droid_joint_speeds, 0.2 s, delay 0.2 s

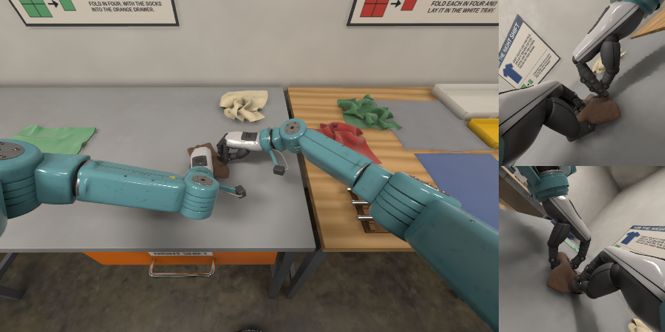R joints 68 9 -66 50 121 -42 -77, 600 75 852, 11 52 -85, 17 83 53, 0, tips 10 49 121, 20 38 121, 2 52 126. L joints 84 27 -110 107 7 -90 113, 566 124 844, 43 10 -90, -87 -22 -44, 21, tips 15 -29 125, 21 -65 126, 4 -64 126. Torso joints 265. Base. Head 0 49. Camera 163 0 1317, 66 0 -75, 0 -100 0

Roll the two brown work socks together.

[0.00, 0.00, 0.00, 0.00, 0.00, 0.00, 0.00, 1.00, 0.000, 0.000, 0.000, 0.000, 0.000, 0.000, 0.000, 0.000, 0.000, -0.06, -0.04, -0.07, -0.03, -0.24, -0.11, 0.08, 1.00, 0.015, -0.113, -0.054, -0.002, 0.079, -0.031, 0.004, 0.041, -0.020, 0.000, 0.000, 0.000, 0.00, 0.00, 0.00]
